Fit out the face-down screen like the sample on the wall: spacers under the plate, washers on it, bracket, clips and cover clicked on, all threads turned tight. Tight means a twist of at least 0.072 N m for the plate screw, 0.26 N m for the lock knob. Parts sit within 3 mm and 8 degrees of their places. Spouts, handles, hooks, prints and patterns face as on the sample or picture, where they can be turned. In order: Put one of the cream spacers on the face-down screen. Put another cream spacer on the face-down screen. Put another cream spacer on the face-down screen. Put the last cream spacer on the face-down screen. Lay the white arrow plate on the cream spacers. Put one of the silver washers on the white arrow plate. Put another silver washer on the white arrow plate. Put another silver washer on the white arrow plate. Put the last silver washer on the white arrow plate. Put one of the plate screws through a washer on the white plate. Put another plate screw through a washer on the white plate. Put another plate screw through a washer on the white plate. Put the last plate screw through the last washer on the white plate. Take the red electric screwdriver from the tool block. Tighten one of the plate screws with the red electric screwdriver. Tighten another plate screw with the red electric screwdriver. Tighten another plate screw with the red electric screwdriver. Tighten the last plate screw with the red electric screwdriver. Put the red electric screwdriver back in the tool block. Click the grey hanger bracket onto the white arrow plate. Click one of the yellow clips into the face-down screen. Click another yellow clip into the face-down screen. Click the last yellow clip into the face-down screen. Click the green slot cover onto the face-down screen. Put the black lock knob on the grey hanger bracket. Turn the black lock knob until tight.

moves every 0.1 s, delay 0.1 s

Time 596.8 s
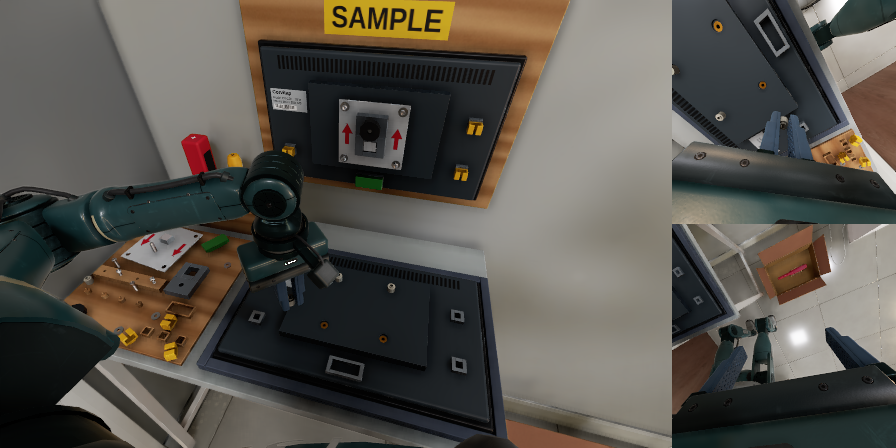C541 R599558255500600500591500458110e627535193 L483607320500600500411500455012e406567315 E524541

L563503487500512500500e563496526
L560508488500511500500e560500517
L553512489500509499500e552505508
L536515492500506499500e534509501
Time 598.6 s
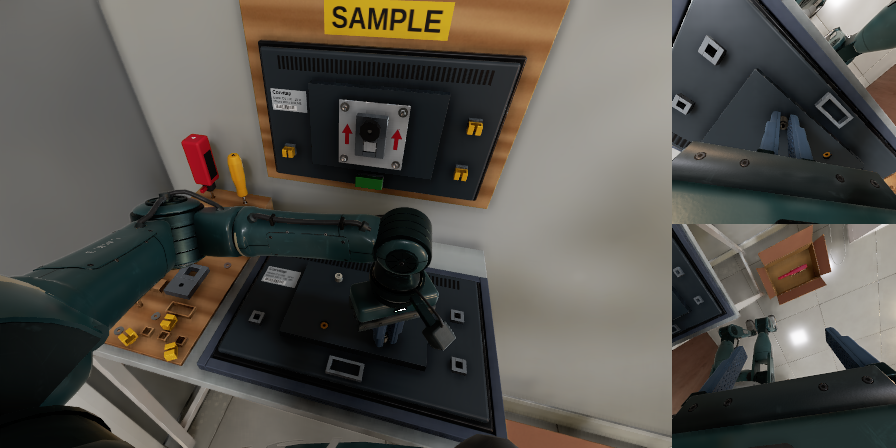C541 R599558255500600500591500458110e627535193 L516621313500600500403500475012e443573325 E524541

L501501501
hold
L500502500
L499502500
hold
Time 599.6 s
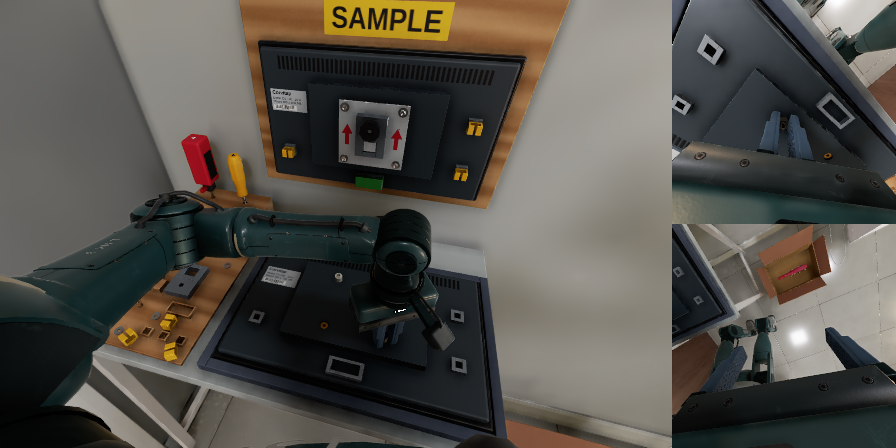C541 R599558255500600500591500458110e627535193 L516622313500600500403500475017e442574325 E524541

hold
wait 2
L500493500
L500486500
L496483501501498500500
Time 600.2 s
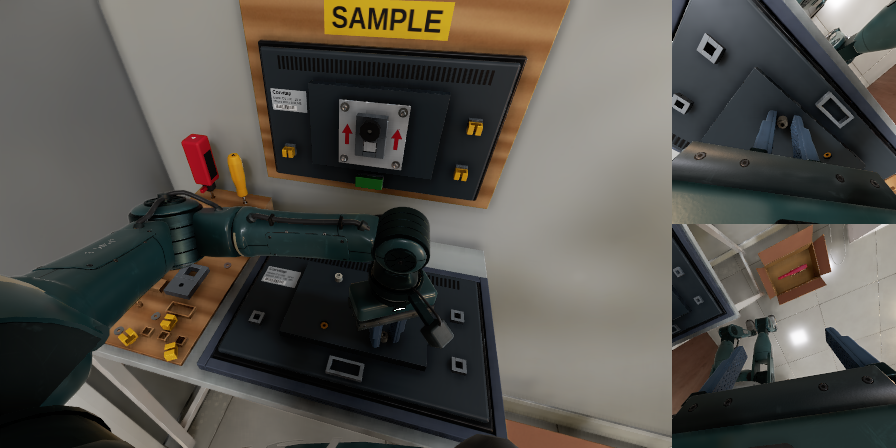C541 R599558255500600500591500458110e627535193 L516621313500600500403500475022e442573325 E524541

L489482503501496500500
L472481508502490501500
L456480513503485501500
L445483516504481501500e447484494
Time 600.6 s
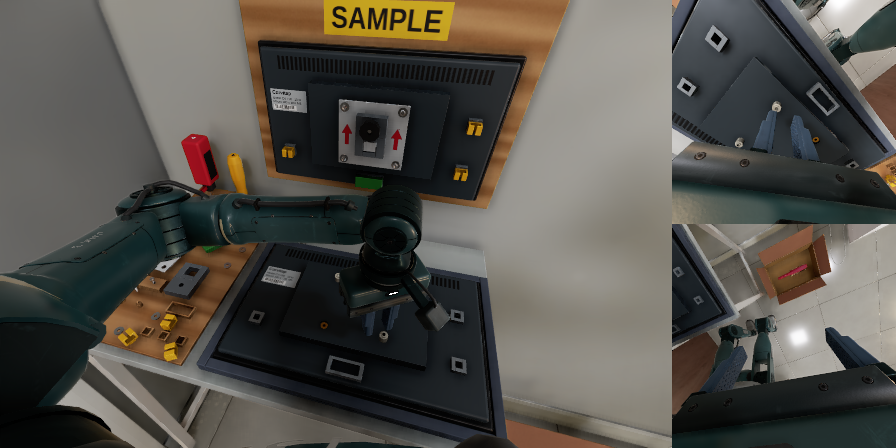C541 R599558255500600500591500458110e627535193 L511613315500600501405500468022e437570326 E524541

L441488517505479502500e443482489
L438491518505478502500
L438493517504478502500
L437495517504478503500
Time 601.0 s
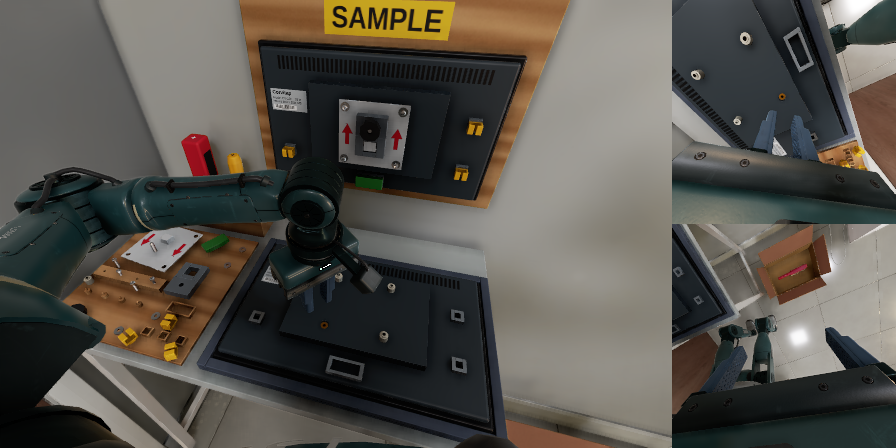C541 R599558255500600500591500458110e627535193 L486607322497600508419502442022e413563321 E524541

L438496517504478504500
L438497517503478504500
L438498517503479504500
L438500517503479504500
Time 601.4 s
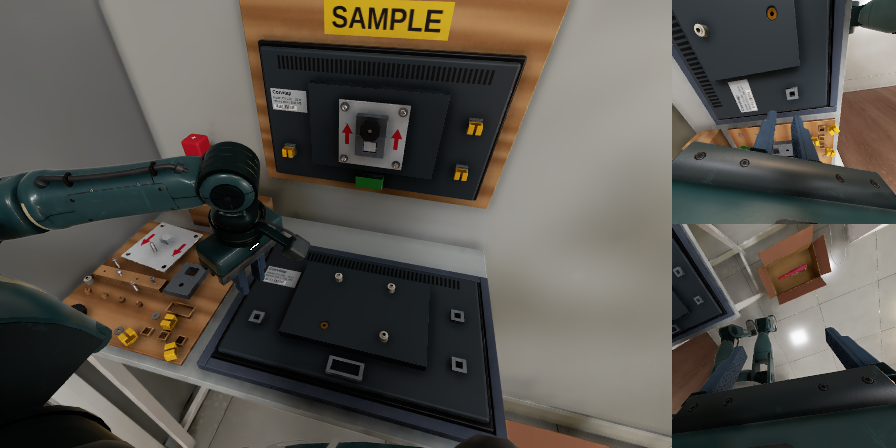C541 R599558255500600500591500458110e627535193 L459605329490599511442503419022e392554307 E524541

L438501517503478504500
L438502516503478504500
L437503516503478505500
L437504516502479505500
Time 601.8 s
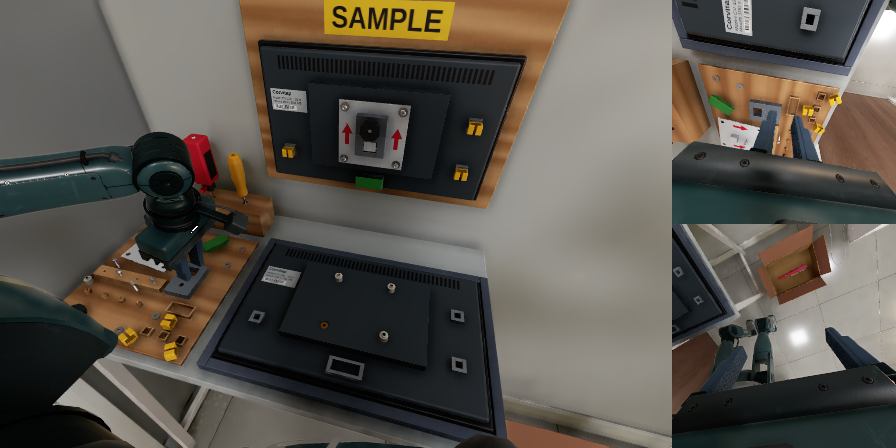C541 R599558255500600500591500458110e627535193 L432605336481598511471505404022e379544292 E524541

L438505516501479505500
L438507515501478505500
L439510515501478505500
L439513515501479505500
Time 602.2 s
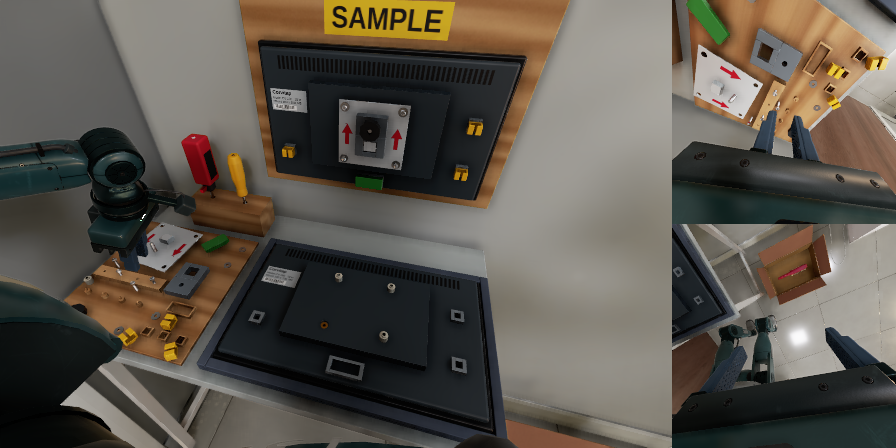C541 R599558255500600500591500458110e627535193 L406607343472596505502505400022e375538284 E524541

L441516515500480505500
L445522513500481505500
L453527511500484504500
L470526508500490503500
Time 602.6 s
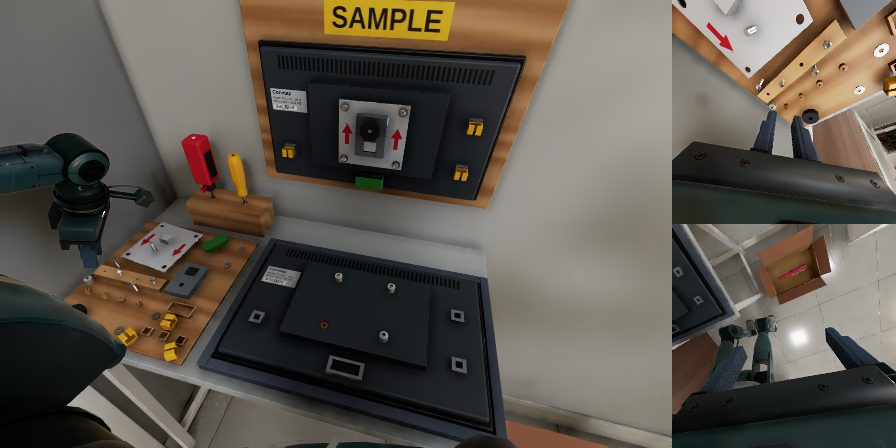C541 R599558255500600500591500458110e627535193 L380614349465594495532507405022e375538285 E524541

L486522504500495501500
L497513502
L500505501500500500500
hold
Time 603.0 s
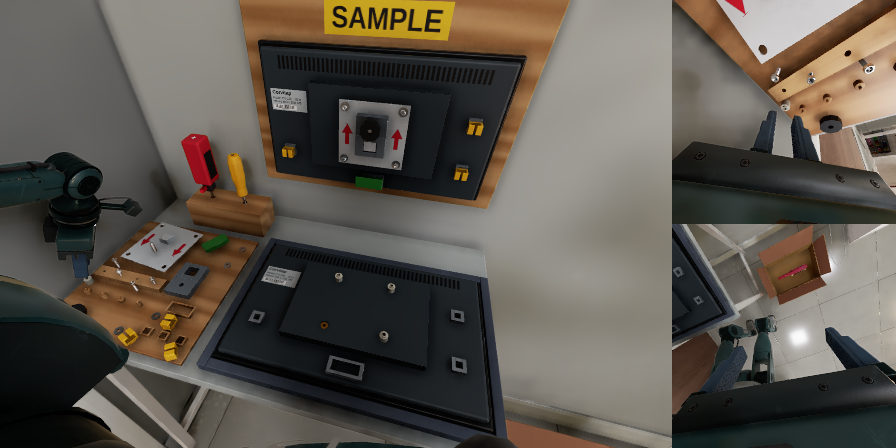C541 R599558255500600500591500458110e627535193 L371623351464593491541507409022e377542288 E524541

hold
hold
L499504499
L497509499
L496513498
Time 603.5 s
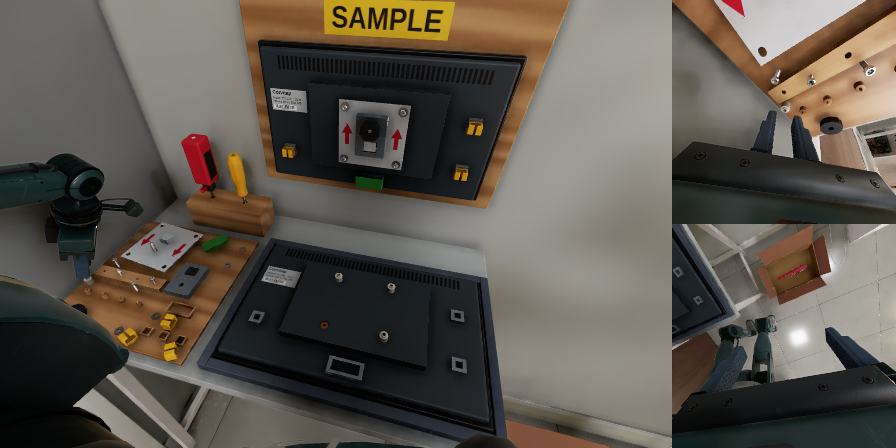C541 R599558255500600500591500458110e627535193 L371624351464593491541507409022e377543288 E524541

L496513498
L496511499
L497509500
hold
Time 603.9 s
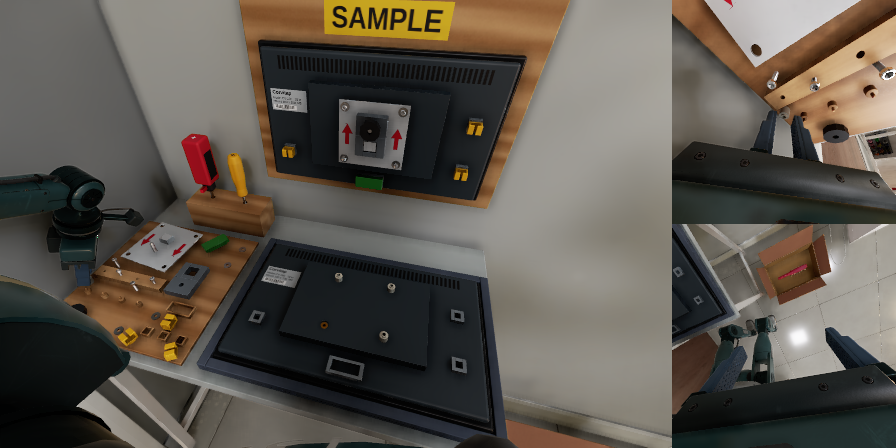C541 R599558255500600500591500458110e627535193 L369629350464593491541507409022e378544289 E524541

L500502500
hold
L500500500500500500487
hold
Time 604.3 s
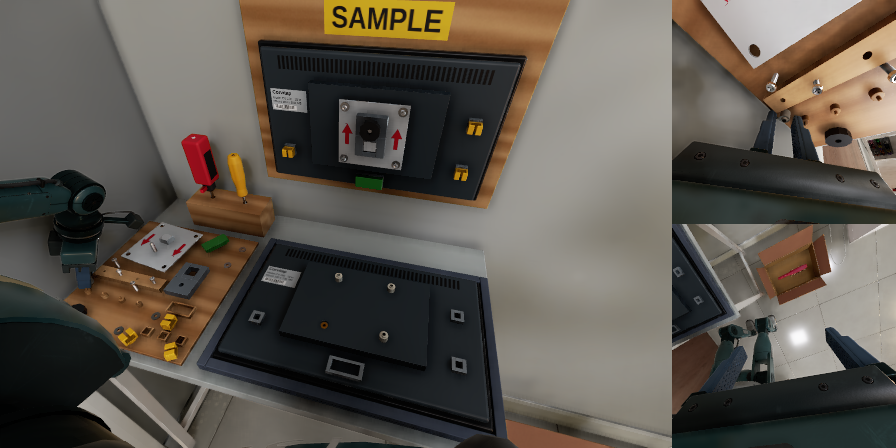C541 R599558255500600500591500458110e627535193 L369630350463593491541507409021e378544290 E524541

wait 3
L500500500500500500496
hold
hold
L500494500
L501488500
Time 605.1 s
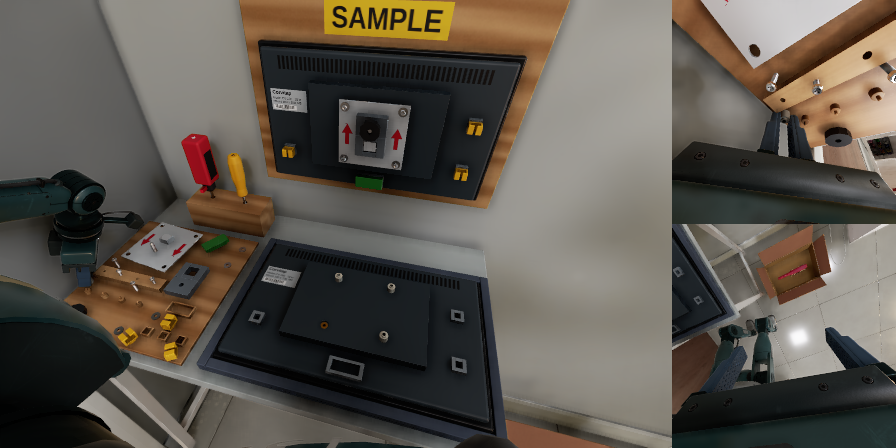C541 R599558255500600500591500458110e627535193 L369629350463593491541507409012e378544289 E524541

L504483499500501500500
L510481497500504500500
L526478494499509500500
L543476490499515500500
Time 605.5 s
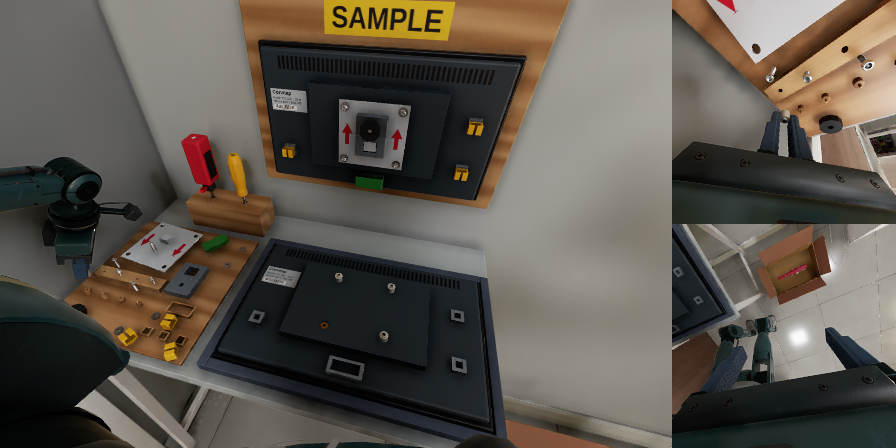C541 R599558255500600500591500458110e627535193 L372623349463593492537507407012e377541287 E524541

L555478487499519500500
L559482485499520500500
L561486485498520500500
L561489486498521499500
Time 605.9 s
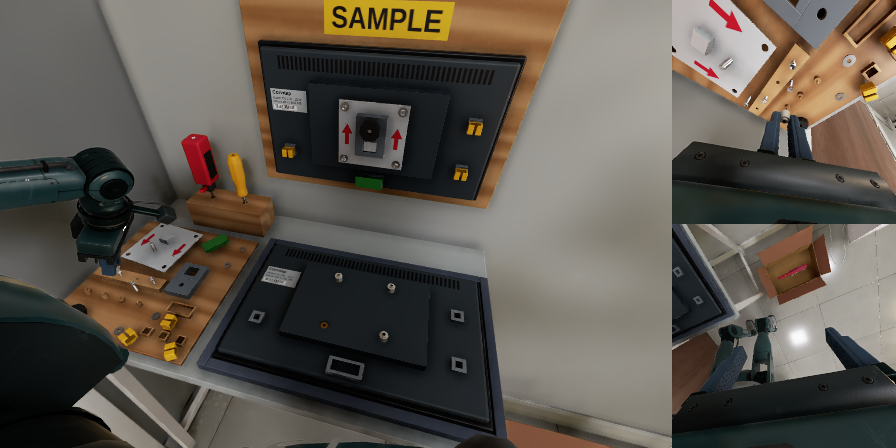C541 R599558255500600500591500458110e627535193 L396614344462592502510506401012e375538285 E524541

L562491486498521499500
L563492485499521500500
L563493486499521500500e516523528
L563495486498522500500e521523532
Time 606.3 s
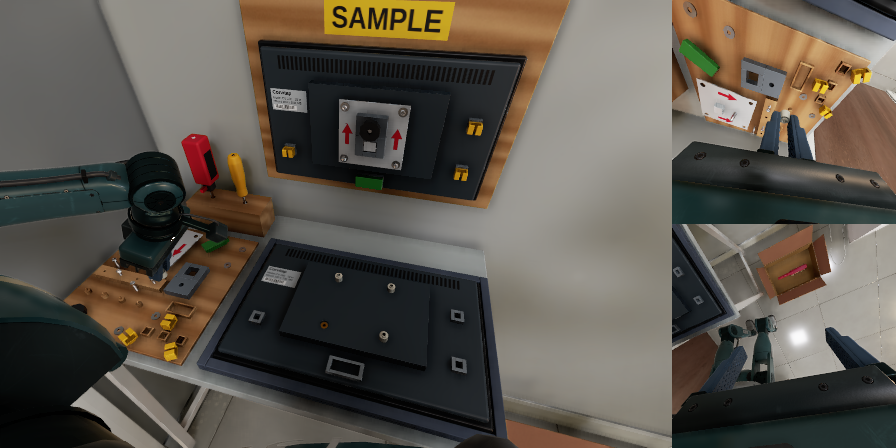C541 R599558255500600500591500458110e627535193 L423610337464593512479504402012e378544291 E524541

L563496486499522500500
L563498485499521500500
L563499485499521500500
L563500485498521500500e550523537
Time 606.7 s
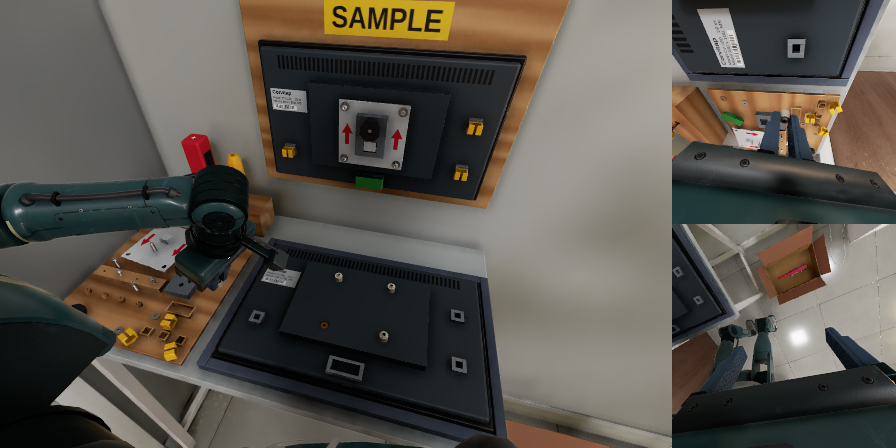C541 R599558255500600500591500458110e627535193 L450608331469593521449503414012e390555305 E524541

L564502485499521501500e554511538
L564504485499521500500e558497536
L561509486499521500500e558488531
L555513487499519500500e554491523
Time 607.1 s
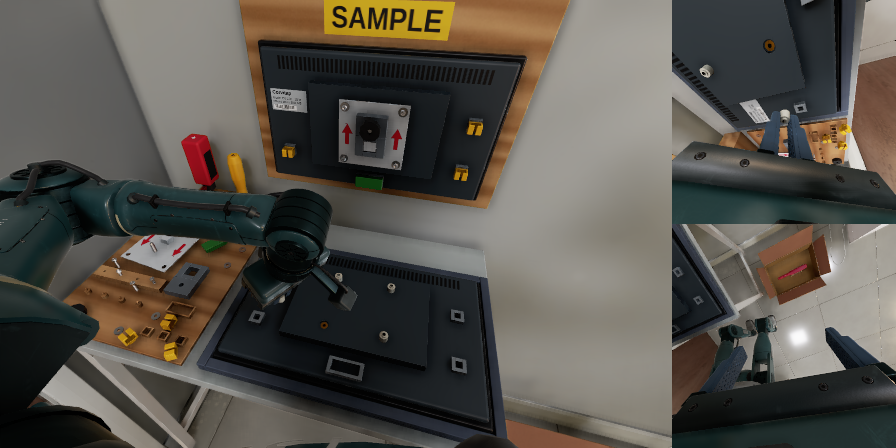C541 R599558255500600500591500458110e627535193 L477609325476593528425501434012e413560321 E524541

L538515491499513500500
L521514494499507500500
L508510497
hold
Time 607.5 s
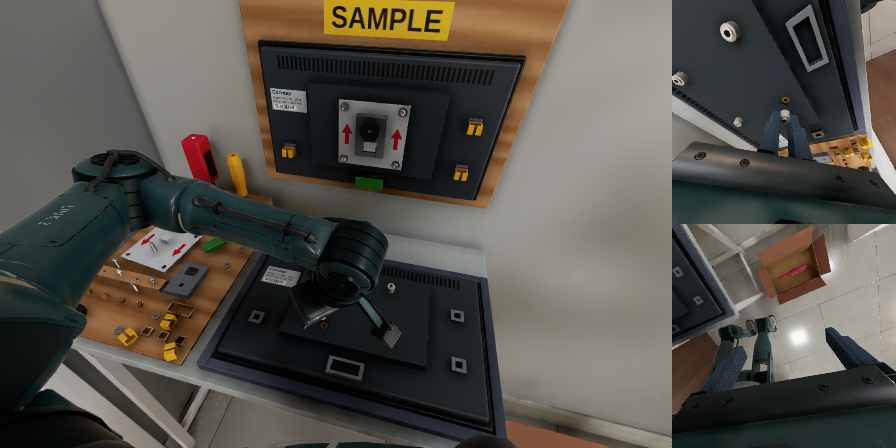C541 R599558255500600500591500458110e627535193 L491615321480593531415499447012e430560328 E524541

hold
hold
L500500500
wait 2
L501504500
L501508499
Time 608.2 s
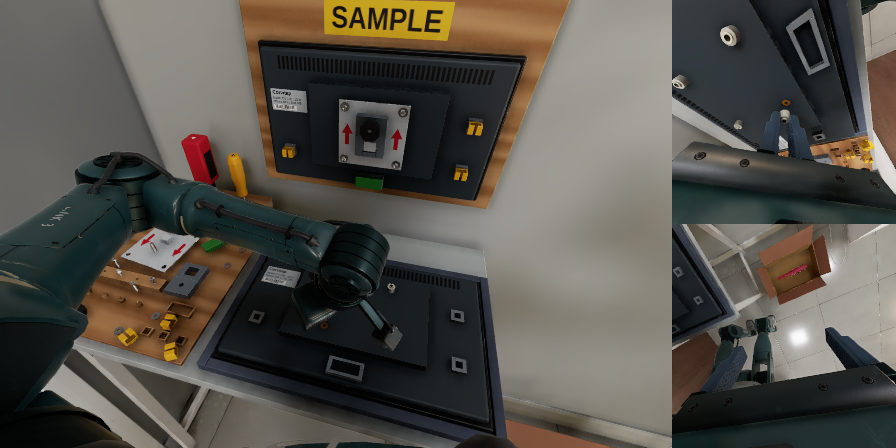C541 R599558255500600500591500458110e627535193 L491616321480593531415500447012e431560328 E524541

L501510499
L500510500
L500507500
hold
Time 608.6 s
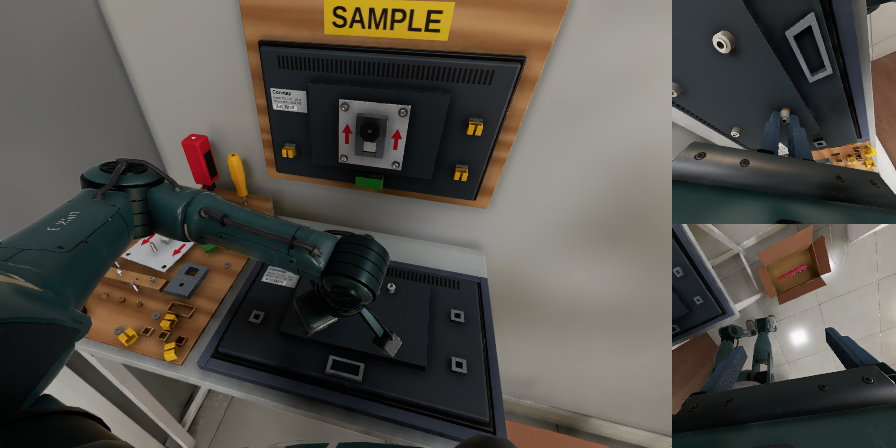C541 R599558255500600500591500458110e627535193 L491620321480593531415499447012e431562327 E524541

hold
L500501500
L500502500
L500502500
hold
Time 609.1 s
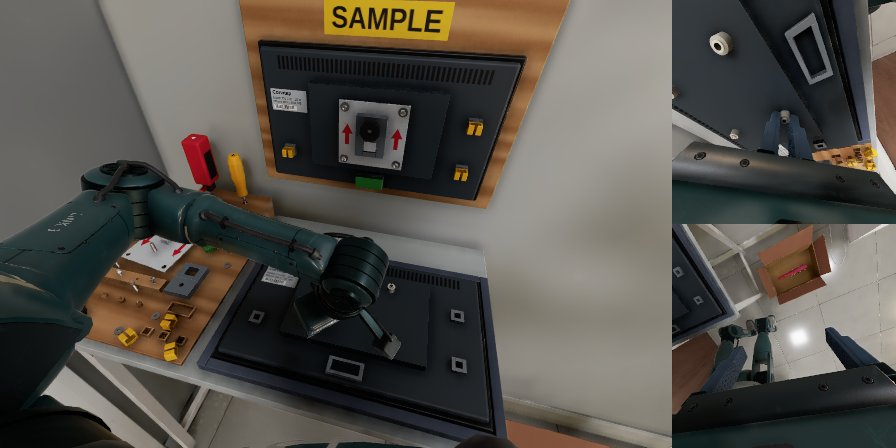C541 R599558255500600500591500458110e627535193 L492621321480593531415500447012e431563327 E524541

L500501500
hold
hold
L500500501
L499500501500500500510
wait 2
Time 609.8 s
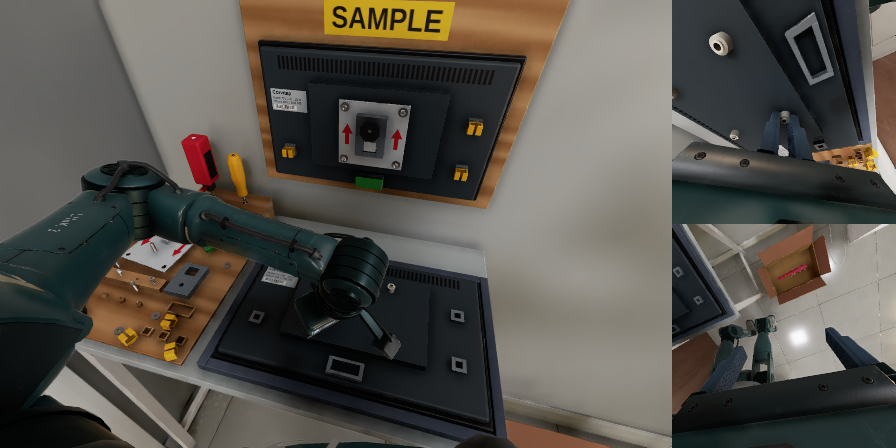C541 R599558255500600500591500458110e627535193 L491621321480593531415500447013e431563327 E524541

hold
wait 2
L500498500
L500495500
L497489502500501500500
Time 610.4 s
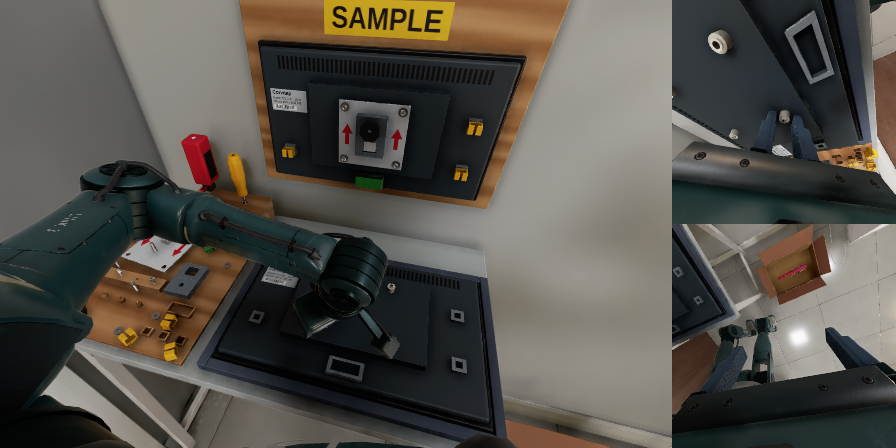C541 R599558255500600500591500458110e627535193 L491621321480593531415500447022e431563327 E524541

L492484506500503499500
L478480515498507498500
L464479523496511498500
L454482529495513498500e435472476
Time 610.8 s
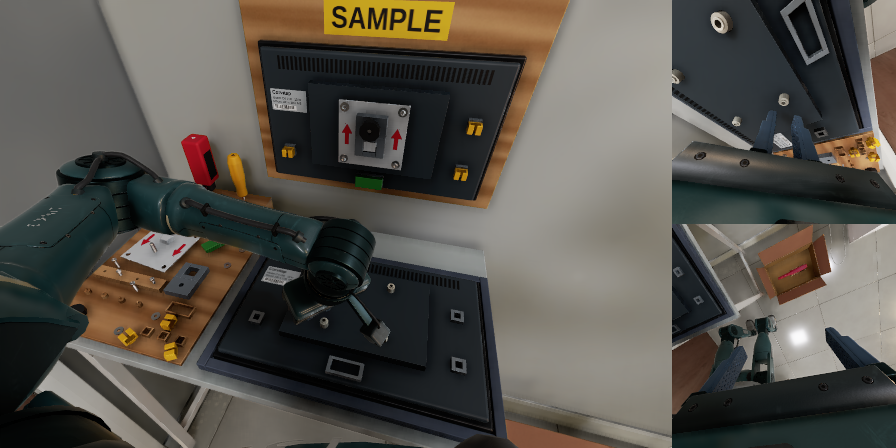C541 R599558255500600500591500458110e627535193 L487614324483594531412500452022e423559326 E524541

L450488532494515498512
L449491533494516498500
L447494534494516498500
L447496534494516499500
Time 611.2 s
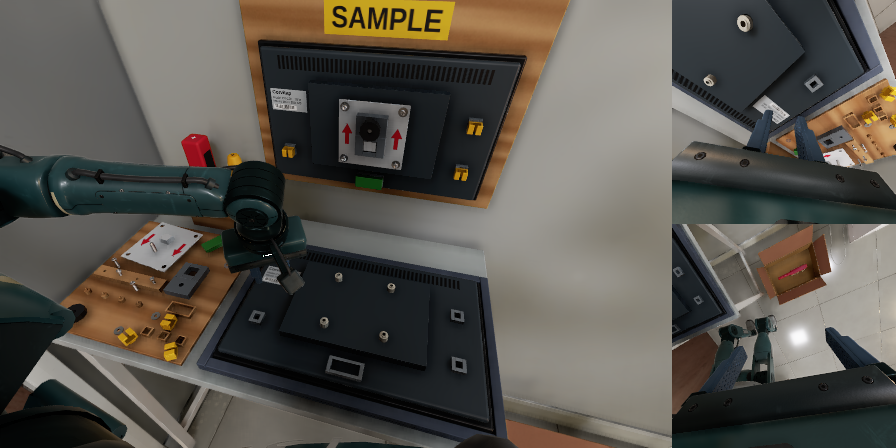C541 R599558255500600500591500458110e627535193 L466608338492596526404500471034e397549313 E524541

L446498534494516499500
L447500533494516499500
L447502533494516500500
L447503533494516501500
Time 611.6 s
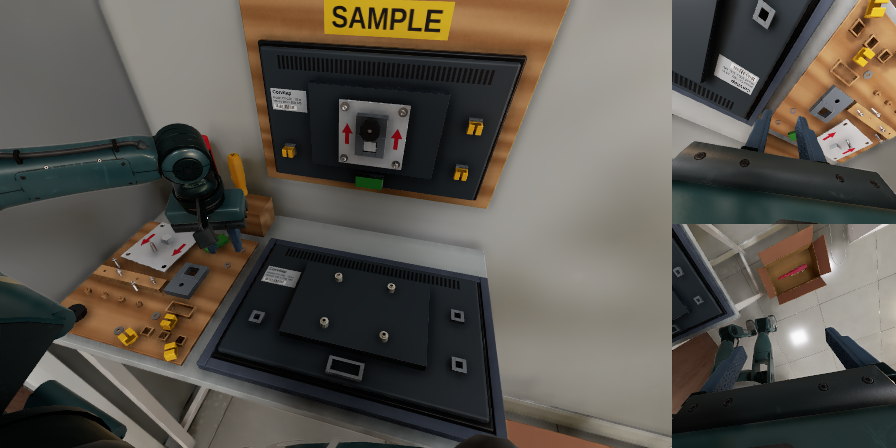C541 R599558255500600500591500458110e627535193 L441607354500599516400501496034e382544297 E524541

L446505533494517501500
L446507533494517501500
L447510533494516501500
L450515531494515502500
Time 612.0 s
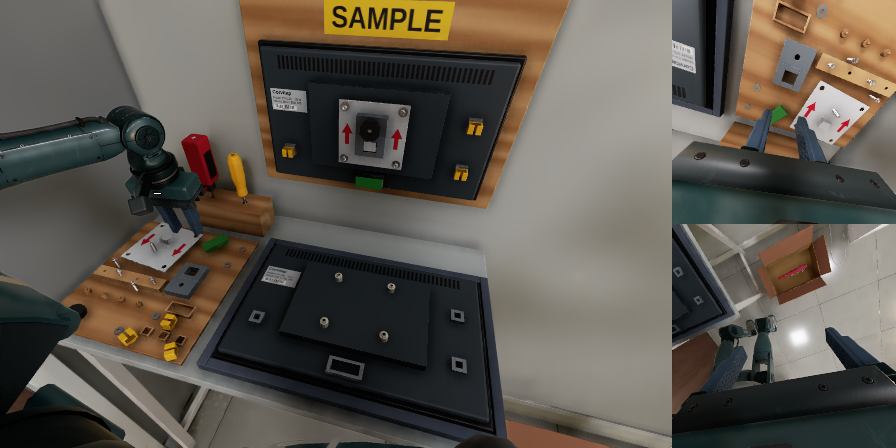C541 R599558255500600500591500458110e627535193 L420609366502600508401500517034e382545297 E524541

L455519528495514502500e516505521
L469519519497510502500
L484516511499505502500
L494511504
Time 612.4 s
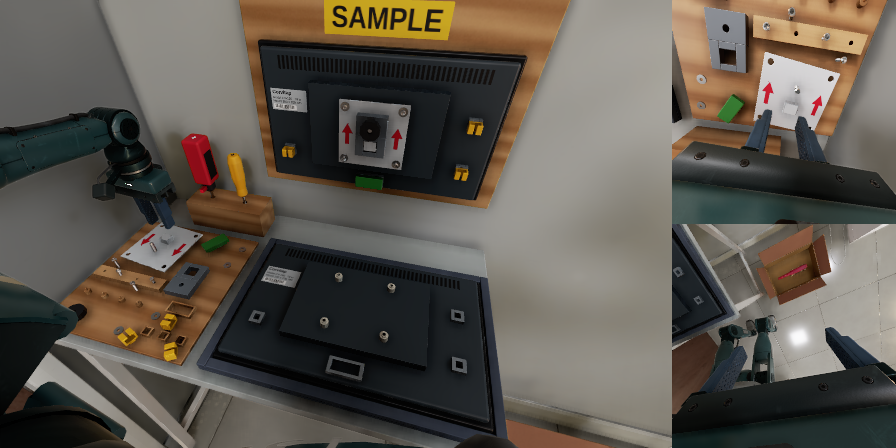C541 R599558255500600500591500458110e627535193 L401617377501600500407501536034e389547305 E524541

hold
hold
hold
hold
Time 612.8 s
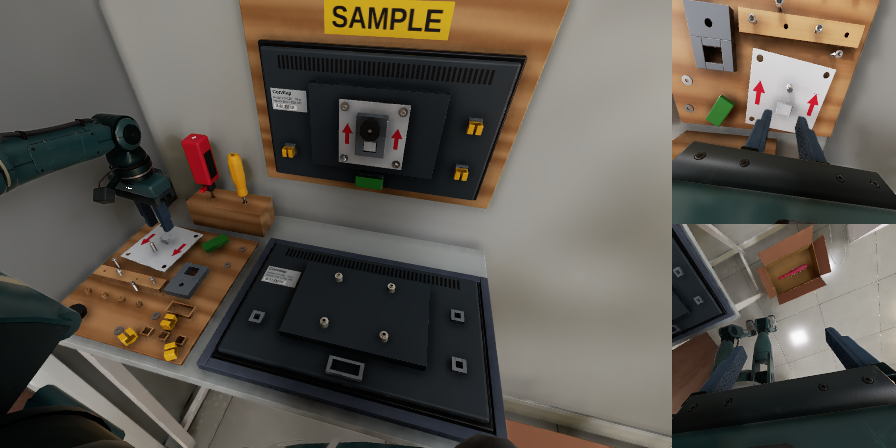C541 R599558255500600500591500458110e627535193 L400619378500600500407500536034e389548306 E524541

L500506500
L500512499
L500516499
L500517499
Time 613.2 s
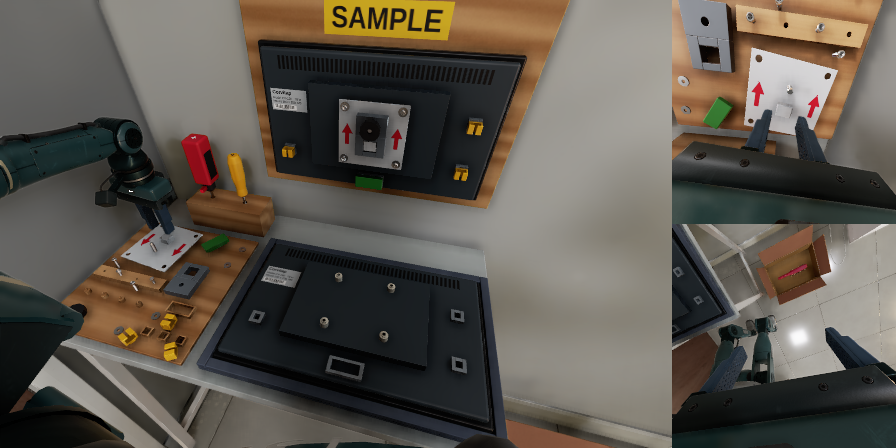C541 R599558255500600500591500458110e627535193 L400621378500600500407500536034e390548306 E524541

L500517500
L500514500
L500508500
hold
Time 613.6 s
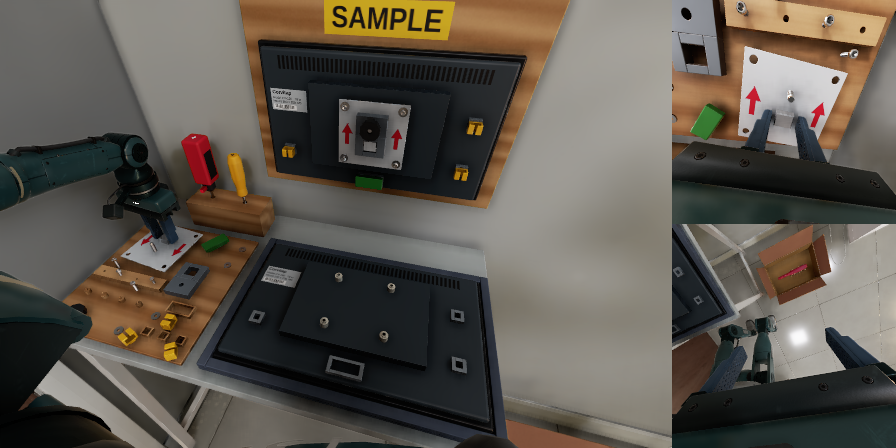C541 R599558255500600500591500458110e627535193 L400628378500600500407500536034e391551307 E524541

hold
L500500500500500500482
hold
hold
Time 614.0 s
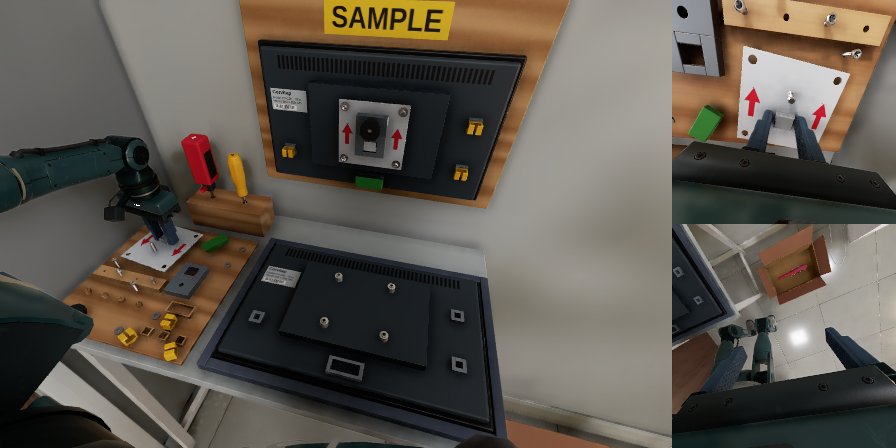C541 R599558255500600500591500458110e627535193 L400629378500600500407500536028e391551307 E524541

hold
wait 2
L500494500500500500490
L501488500500501500500
L504482498500503500500
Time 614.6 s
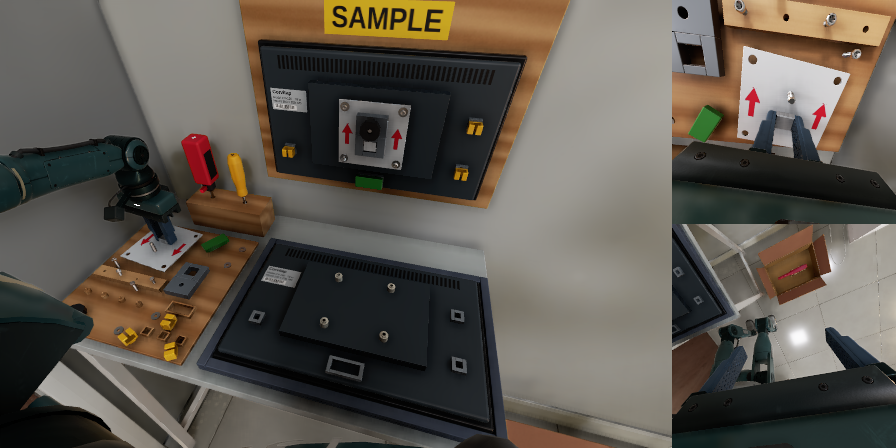C541 R599558255500600500591500458110e627535193 L400628378500600500407500536023e391551307 E524541

L509480495500507500500
L519478489500516500500
L530478484500525499500
L537480480500530500500
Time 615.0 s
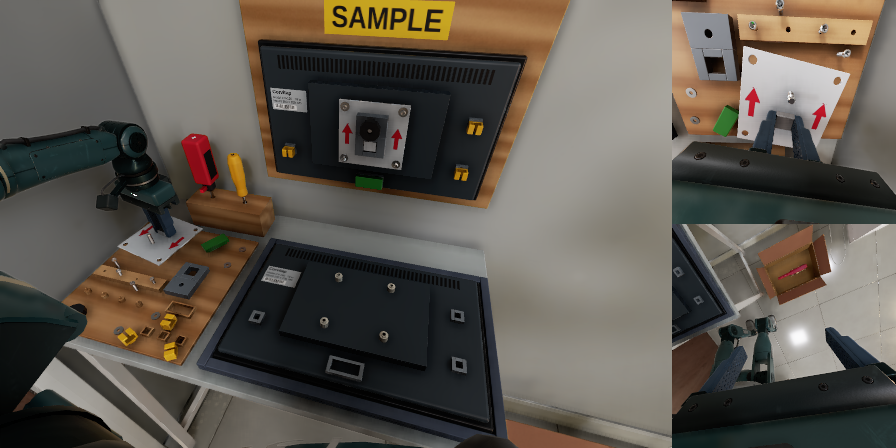C541 R599558255500600500591500458110e627535193 L404620375500600500412500548023e388548304 E524541

L539484478500532500500
L539487478500532500500
L539489479499532499500
L540491478499533500500
